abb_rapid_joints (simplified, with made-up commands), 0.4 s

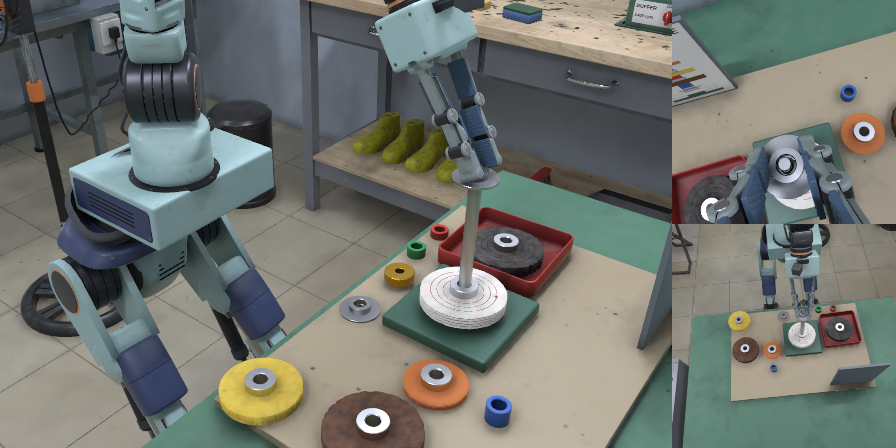R joints 49 6 53 102 -9 44 8, 575 4 251, 50 0 -87, -1 -100 0, 29. Torso joints 289. Base. Camera 922 -691 630, -53 67 -53, 78 62 0
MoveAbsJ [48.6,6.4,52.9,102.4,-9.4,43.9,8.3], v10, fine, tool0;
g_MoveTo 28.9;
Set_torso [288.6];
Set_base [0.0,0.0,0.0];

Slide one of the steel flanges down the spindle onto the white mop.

MoveAbsJ [48.1,6.9,52.6,104.0,-10.2,42.1,9.1], v40, fine, tool0;
g_MoveTo 0.2;
Set_base [0.0,-0.1,0.0];
